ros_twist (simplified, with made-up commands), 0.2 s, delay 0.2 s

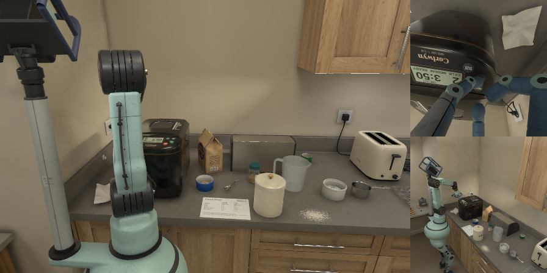R 337 108 297, 35 -1 -94, 32 94 11, 9, tips 0 0 147, 16 10 108, -16 9 109. Base. Camera -643 -277 699, 93 7 -37, 8 -100 -1

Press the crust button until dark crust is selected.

twist: {linear: {x: 0.005, y: 0.001, z: -0.014}, angular: {x: 0.00, y: 0.00, z: 0.00}}
gripper: {position: 0.009}
thumb: {thumb_x: 0.000, thumb_y: 0.000, thumb_z: 0.000}
index: {index_x: 0.000, index_y: 0.000, index_z: 0.000}
middle: {middle_x: 0.000, middle_y: 0.000, middle_z: 0.000}
cmd_vel: {linear: {x: 0.000, y: 0.000}, angular: {z: 0.00}}
